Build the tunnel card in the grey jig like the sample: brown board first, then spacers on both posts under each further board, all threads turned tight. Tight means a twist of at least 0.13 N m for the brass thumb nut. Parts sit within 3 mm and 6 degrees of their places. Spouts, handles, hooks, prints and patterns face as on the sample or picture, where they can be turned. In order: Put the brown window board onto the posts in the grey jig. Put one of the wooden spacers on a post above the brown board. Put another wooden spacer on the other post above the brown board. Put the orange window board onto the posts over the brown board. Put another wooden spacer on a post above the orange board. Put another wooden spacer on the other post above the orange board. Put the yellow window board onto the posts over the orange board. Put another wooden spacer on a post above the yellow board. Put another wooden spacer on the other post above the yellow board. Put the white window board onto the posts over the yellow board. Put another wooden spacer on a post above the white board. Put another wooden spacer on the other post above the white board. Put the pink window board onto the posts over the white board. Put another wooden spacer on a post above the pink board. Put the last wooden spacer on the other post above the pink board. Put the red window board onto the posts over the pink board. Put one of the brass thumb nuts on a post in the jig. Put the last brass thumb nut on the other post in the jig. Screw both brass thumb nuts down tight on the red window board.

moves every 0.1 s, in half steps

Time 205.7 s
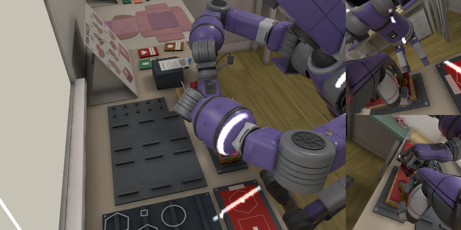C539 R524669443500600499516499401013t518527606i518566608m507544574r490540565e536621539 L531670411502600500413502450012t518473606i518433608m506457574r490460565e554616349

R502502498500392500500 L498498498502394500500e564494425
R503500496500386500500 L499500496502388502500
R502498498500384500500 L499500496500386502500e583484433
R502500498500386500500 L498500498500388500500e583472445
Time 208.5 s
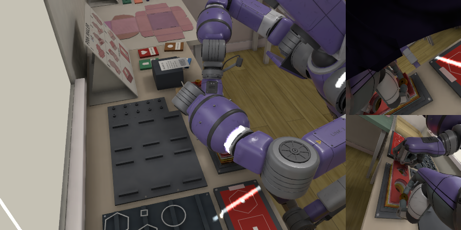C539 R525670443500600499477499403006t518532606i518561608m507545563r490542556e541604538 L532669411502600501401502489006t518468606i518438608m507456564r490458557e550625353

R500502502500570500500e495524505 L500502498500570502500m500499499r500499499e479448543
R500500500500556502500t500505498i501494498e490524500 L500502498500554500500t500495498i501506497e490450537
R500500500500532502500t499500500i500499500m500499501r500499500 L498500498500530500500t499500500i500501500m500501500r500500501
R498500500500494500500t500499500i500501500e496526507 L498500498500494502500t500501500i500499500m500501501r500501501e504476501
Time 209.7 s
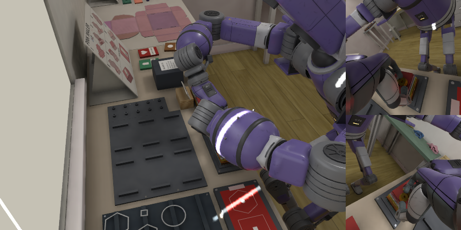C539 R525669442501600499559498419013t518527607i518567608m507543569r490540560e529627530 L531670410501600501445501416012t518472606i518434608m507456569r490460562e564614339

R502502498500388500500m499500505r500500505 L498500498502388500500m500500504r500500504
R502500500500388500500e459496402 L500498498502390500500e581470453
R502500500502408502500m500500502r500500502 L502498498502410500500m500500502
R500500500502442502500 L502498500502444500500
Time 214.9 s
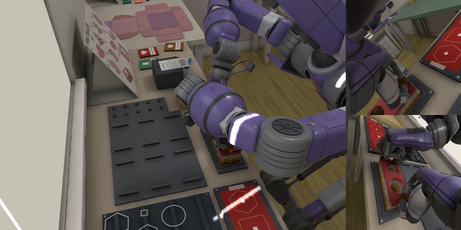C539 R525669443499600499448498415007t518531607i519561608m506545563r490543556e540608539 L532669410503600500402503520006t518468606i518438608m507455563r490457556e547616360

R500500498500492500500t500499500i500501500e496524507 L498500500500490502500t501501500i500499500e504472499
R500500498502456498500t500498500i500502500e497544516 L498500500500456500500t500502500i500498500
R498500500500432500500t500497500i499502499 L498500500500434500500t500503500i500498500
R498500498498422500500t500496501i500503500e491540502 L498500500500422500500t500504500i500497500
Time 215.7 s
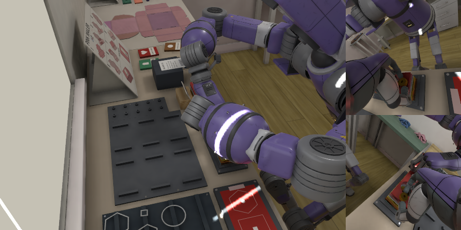C539 R525670443501600498549498413013t518527606i518567608m506544567r490542559e532626535 L531670410501600500436501423013t518473606i518434608m507456568r490459560e560614343

R503498496500382500500m500500506r500499506e447514412 L498498498502386500500m500500506r500501506e580488431
R502500498500386500500m500500506r500499505 L498498498502388500500m500501505r500500504
R502500500502390500500r500499504e460494404 L500500498502392500500e578466457
R502502500502400502500e471484412 L500500498502402500500
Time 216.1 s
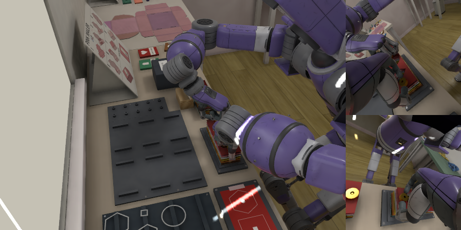C539 R525669442503600498598497480013t518528606i518567608m506544573r490540565e522628515 L531670410500600501515501401012t518473606i518434608m507457573r490459565e577609330

R500500500502418502500r500500501 L502498498502420502500m500500501r500500501
R500500500502430502500e486490440 L502498500500430500500e534468493
R500500500502432502500m500500501e490472447 L502500500500432500500e520490494
R500500500502432502500e496450450 L502500498500432500500e507508495
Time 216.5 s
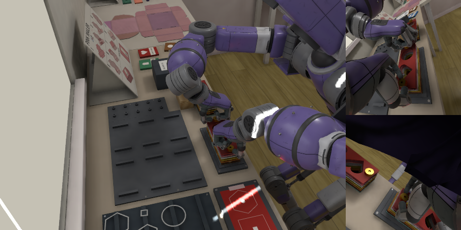C539 R525669442502600500594498534013t518528606i518567608m506544574r490540566e519625501 L531670410499600501563502423012t518473606i518434608m507457574r490460566e584602329

R502500500502436500500t500502500i500498500e501442455 L502498498500434500500t500498500i500503500e495520495
R502500500502456500500t500505500i500495500e504456468 L498498500502454500500t500495500i500505500e491526496
Re504470489 Li500505500
R498500502500520500500i501495500e506478511 L498502500500520500500i501506500e502528490
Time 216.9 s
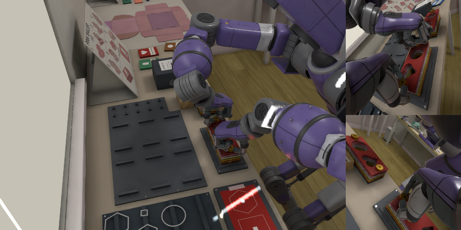C539 R526669442502600501583498556007t518531607i518563608m506544574r490540566e519615495 L531669409498600501580502440007t518470607i518438609m507457574r490460566e584606328

R498500502500554500500t500499499i501498499 L498500502498552500500t500501499i501502499e501548484
R498500500500572500500t500503498i501495497m500500498r500500498 L498502502500570500500t500496497i501505496m500500498r500500498
R498500500500578500500t501508496i501492495m500500497r500500497 L498502502500578500500t500492496i501509495m500500497r500500497
R498500500500578500500t501509496i501491496m500500497r500500497 L500500502500578500500t500490496i501509495m500500497r500500497
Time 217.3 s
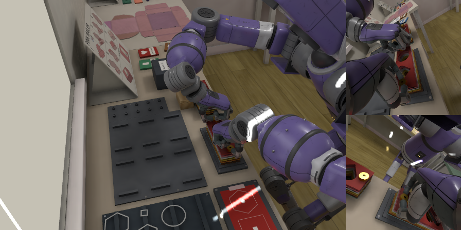C539 R525669442502600501599498512007t517531606i518562607m506544573r490540564e521615504 L531670410500600501546501411006t518469606i518439607m507457572r490459564e582614326

R498500500498560500500t502510496i502489496m500500497r500500497 L500498502502562500500t500490496i502511495m500500497r500500497
R498500500498542500500i502489495m500500497r500500497 L500500500502544500500t500489496m500500497r500500497
R500500500500536500500m500500497r500500497e508496528 L500500500500536502500t500489495m500500497r500500497
R500500500500534500500t501510495m500500497r500501497 L500500500500536502500i502512494m500500497r500499497
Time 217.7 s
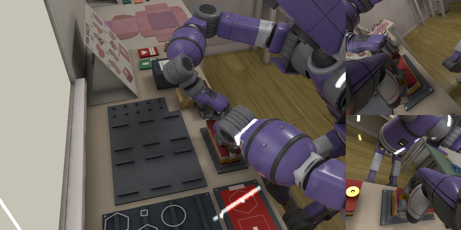C539 R525669442502600500596498471006t518532606i518562608m506544568r490541560e523615513 L531669410499600502505502400006t518469606i518439608m507457568r490459560e577619328

R500500502500532500500 L500500502500534500500
R498500502500534500500m500500497r500501498 L500500502500534500500m500500497r500499497
R498500500500544500500e517494538 L500502500498544500500e465504523
R498502500500576502500m500500497r500501498 L500502500498574500500
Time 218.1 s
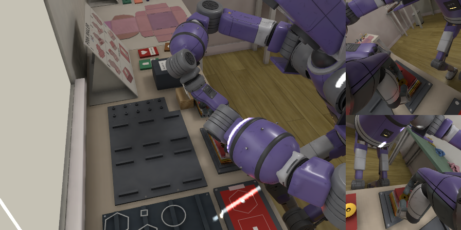C539 R525669442501600500581499441006t518532606i518562608m506544565r490542557e526615520 L531669410500600502472502404006t518469607i518439608m507457565r490458557e571621331

R498502502500602502500e547480581 L500502502500600500500m500499498r500499499e427510557
R497502504500608500500 L500502502500608500500
R497502504498602500500e552464557 L500502502500604502500e432502572
R500500502498588500500 L500502500500590502500
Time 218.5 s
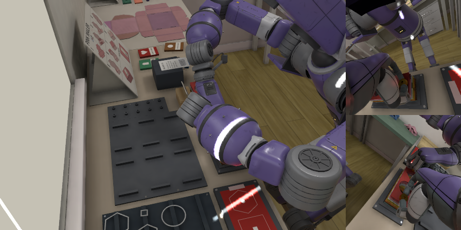C539 R525669442500600499524499403006t518532606i518562608m506544563r490542556e536609535 L532669410502600502417502444006t518469607i518439608m507456563r490457556e556622345

R500500502498576500500e534462523 L500502500498578502500
R500502502500568500500e519488516 L500502500498568502500e470492547
R502502502502570500500e506508511 L500502500498568502500e474478548
R502502502500570498500i502490495m500501499r500501500e493522503 L500502500498568500500t500490496e479458543
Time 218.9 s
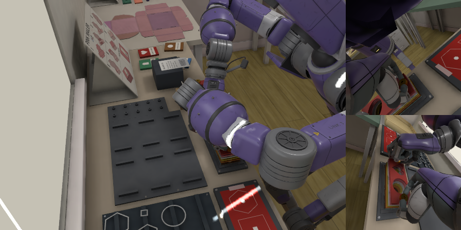C539 R525669443499600499463498407006t518532606i518562608m506544563r490543556e541605539 L532669410502600500400502503006t518468607i518439608m507456563r490457556e549621356

R500502500498554500500t501505498i501495498e488526498 L498502500500552500500t500495498i501506497e487456532
R498500500500528500500t501500500i500499500m500499500r500499500 L498502500500526502500t500501500i500501500
R498500500500510500500t500499500i500501500m500499501r500499500e496508499 L498502500500508502500i500499500e499484506
Rt500498500i500502500e498508500 Lt500502500i500498500
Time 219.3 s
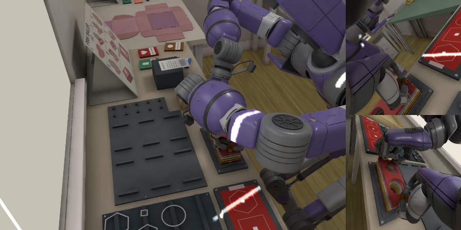C539 R525669443499600498446497416008t518531607i518563608m506544563r490542556e540609539 L532669410502600500402502522008t518470607i518437609m507456563r490457556e547614361

Rt500497500i500503499 Lt500503500i500498499
Rt500496501i500503500 L500500500500500500500t500504500i500497500
Rt500498500 Lt500502500
R500500500502482500500m500499505r500499505e499518506 L500500500500482500500i499497500m500500501r500500501
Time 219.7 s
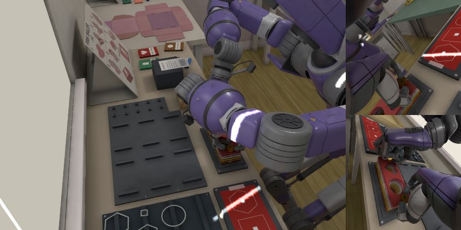C539 R525669443499600498448498415013t518527607i518566608m506544564r490542556e539610539 L532669411502600500402502520013t518473607i518434609m507456563r490457556e547614361

R500502500502452500500i499501500m500499507r500498506 L498500500500454500500t499500500i499499499m500501505r500502505
R498502500500432500500m500499507r500499507e500532510 L498500498500432500500i500500499m500500506r500503506e521500459
R498500498500426500500m500501505r500499505e489544502 L498500498500424500500m500500506r500502506
R500500498500420500500m500501504 L498500500500420500500m499500506r500500505
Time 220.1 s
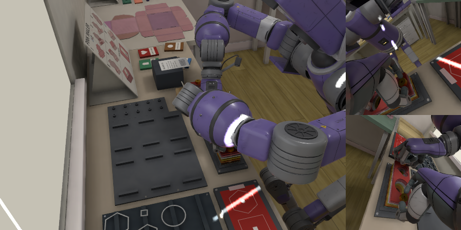C539 R525670443500600499496499400013t518527607i517567608m506543572r490540564e539617541 L532670410502600500405502469013t517473607i517433608m507456570r490460563e551614353

R500500498500410500500r500500502 L498500500500412500500
R500500498500402500500 L498500498502404500500m500500503r500500502e559494432
R500500498500394500500 L498500498502396500500
R503500496500384500500 L498498498500386500500m500500501e582480431
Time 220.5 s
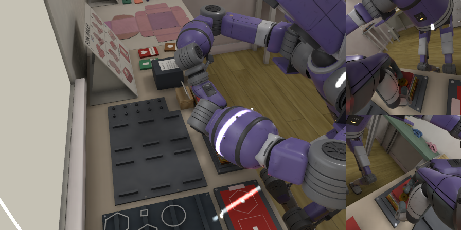C539 R525669442501600498566498425013t518527606i517567608m506543574r490540566e530623531 L531670410501600501453501412013t517473607i517433608m506456574r490460566e563613339

R503502496500386500500 L501500496502388500500
R502500498502392500500e458504404 L501500496502392500500e578468457
R502500500502400500500 L500498498502400500500
R502500502502416500500 L502498500502418502500
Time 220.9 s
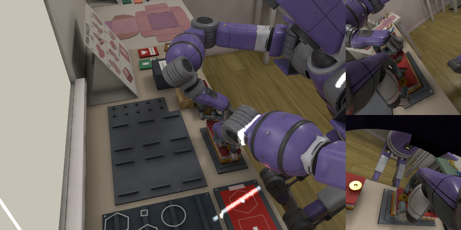C539 R525669442503600499599497486013t518527606i517567608m506543574r490540566e521625511 L531670410500600501521501402013t517473607i517433608m506456574r490460566e580606330

R500502502502428502500e486494440 L502498500502430500500e535460499
R500500500502434502500e490482447 L502500498500434500500e523476499
R502500498502436502500e496466450 L502500498498436500500e509498496
R502500500502436502500t499501500i500499500e501450453 L500500500500436500500t500499500e497516493
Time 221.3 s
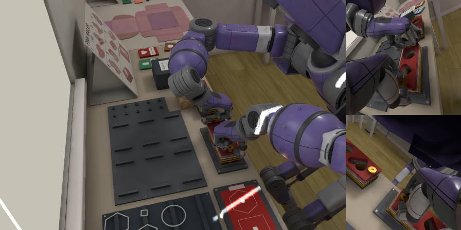C539 R526669442502600500590498543013t518527606i517567608m506543574r490540566e519622499 L532670409499600501570501429013t517473607i517433608m506456574r490460566e585601329

R500500502500450500500t500505500i501495500e503454466 L498500500502448500500t500495500i500505500e491522496
R500500500500474500500t500505500 L498498500502472500500
R498500500500512500500i501494500e505478503 L498500500500510500500t500496500i500505500e500528490
R498500500500546500500t500497500i500499500 L498500502500544500500t500502500i501505500e501550484
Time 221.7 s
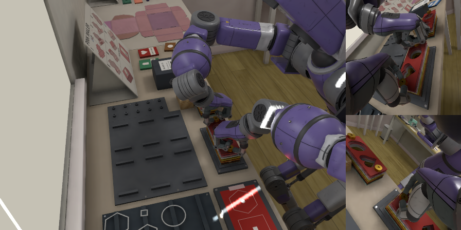C539 R526669442502600501587498549007t517531607i518562609m506544574r490540566e520614495 L531670409499600501576502435007t517469607i518438608m506456574r490460566e584606328

R498500500500566500500t500501498i500496497m500500499r500500499 L498500502500566500500t500500498i500503498e497562483
R498502500500574500500t501507496i501492495m500500497r500500497 L498500502500574500500t500495497i501506496m500500497r500500498e488564489
R498500500500578500500t501510496i502490495 L500500500500578500500t501489495i502508495r500500497
R498500500500584500500t501508497i502491496m500500497r500500497 L500500500500584500500m500500497r500500497
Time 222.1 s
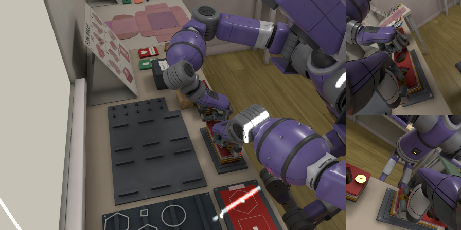C539 R525670442502600500600498502007t518531606i518562607m506544572r490540563e521614506 L531670410500600501537501407006t518469606i518439607m506456572r490460564e581618326

R498500502500596500500t501508496i502490495m500500497r500500497 L500500502500596500500t501489496i502511496m500500497r500500497
R498500502500606500500m500500497e536492593 L500502502500608500500i501511495m500500497r500500497
R498500502500610500500m500500497r500500497 L502502502500612500500m500500497
R497500504498614502500m500500497e555478591 L502502502500616500500t500490495i502511494m500500497r500499497e419512565
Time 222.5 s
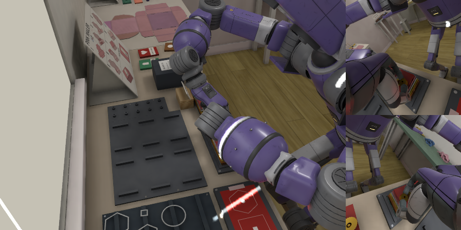C539 R525670442501600500565499424006t518531606i518562608m506544567r490540559e528613525 L531669410501600502451502413006t518468606i518439608m506456568r490460560e567624334

R497500504498612502500m500500497r500501497 L502502502500612500500
R500500502498604500500e552460556 L502502500500604502500m500500497r500499497e435500570
R500500502498588500500m500501497r500501498 L502502500500588500500
R500500502500572500500e530464521 L500502500498572500500
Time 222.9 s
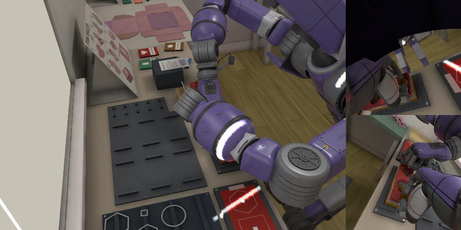C539 R525670443500600498499498400007t518532606i518562608m506544564r490542557e539605537 L532669411503600501406503466006t518468606i518439608m506456564r490459557e553625349

R502500500500566500500e518488514 L500502498498568502500m500499498r500499499e470488545
R502502502500568500500r500502499e506508509 L500502500500568502500e479462543
R502502502500568500500t500507497i502491496r500501499e493522503 L500502500500568502500t500491496i502511495r500499499e481448543
R500500500500552500500t500503499i501496498e488524500 L500502498500550502500t500496498i501505498m500500501e489454533
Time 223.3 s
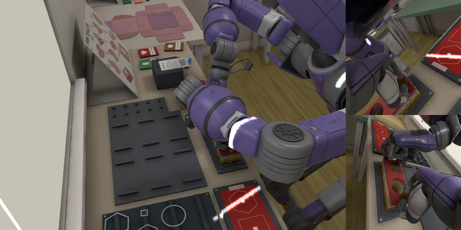C539 R525670443499600499452498412007t518532606i519562608m506545563r490543556e541605539 L532669410502600500401502516006t518468606i518438608m506455563r490457556e548619358

R498500500500526500500t500499500i499500500r500499501 L498500500500522500500t500501500i500500501m500501501r500501501
R498500500500488500500i499501500r500499501e496530507 L498500500500486500500i500499500r500501501e504476499
R498500500500452500500t500498500i499502500e499544514 L498502500500452500500t500502500i500498500
R498500500500430500500t500497500i500502500e496544509 L498500500500430502500t500503500i500498499
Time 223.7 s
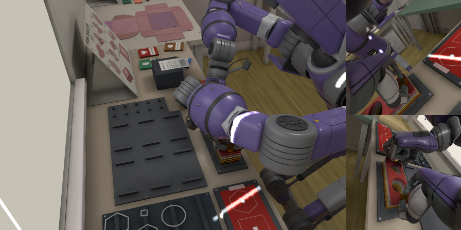C539 R525669443499600499468498405010t518530606i518564608m506545563r490542556e540612541 L532670411502600500400502498009t518470606i518436608m506456564r490458557e549613358

R498500498500422500500i500502500e487548502 L498500498500422500500t500503500i500497500
R500500498500420500500i500502500m500500501 L498500498500420500500
R500502498500412500500m500499505r500499505 L498500500500412500500m500500503r500501502
R500500498500398500500m500500506r500498506 L498500498500400500500t499500500m500500506r500501505
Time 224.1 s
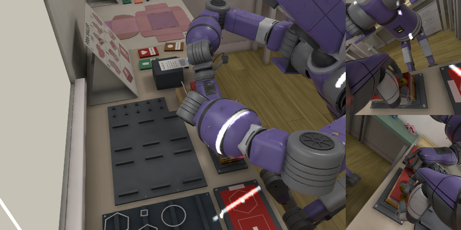C539 R525670443500600499532499405012t518528606i518566608m506544566r490541559e535620538 L531670410501600500422501437012t518473606i518434608m506456566r490459558e556614347

R501500496500392500500m500500506r500498506 L498500498502394500500m500500506r500501506e572496427
R503500496500388500500m500500506r500500505e448514414 L498500498502388500500i500500499m500500506r500501506e581484433
R502500498500386500500m500499505 L498498498502388500500m500500504r500500504
R502500498502388500500e459504402 L501498496502390500500m500500503e583466454
